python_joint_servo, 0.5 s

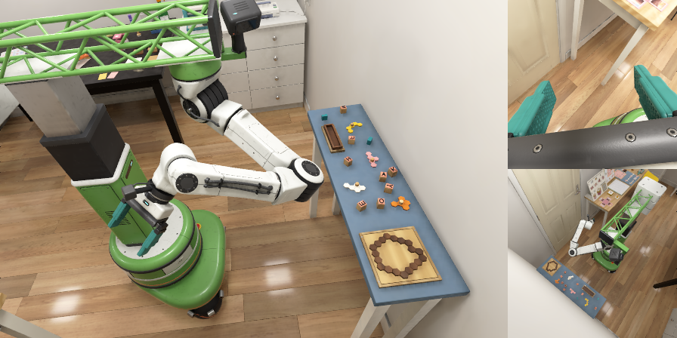R joints 37 66 69 136 -70 -71 137, 148 -375 228, -66 -44 -60, -71 62 33, 94. Torso joints 347. Base. Camera 497 -766 834, -5 69 -73, 99 -4 -10
arm.servo_j([0.640, 1.158, 1.203, 2.367, -1.214, -1.238, 2.389])
arm.gripper.move(0.094)
torso.move(0.347)
base.move(0.000, 0.000, 0.000)

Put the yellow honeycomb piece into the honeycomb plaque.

arm.servo_j([0.387, 1.142, 1.187, 2.418, -1.496, -1.382, 2.287])
arm.gripper.move(0.050)
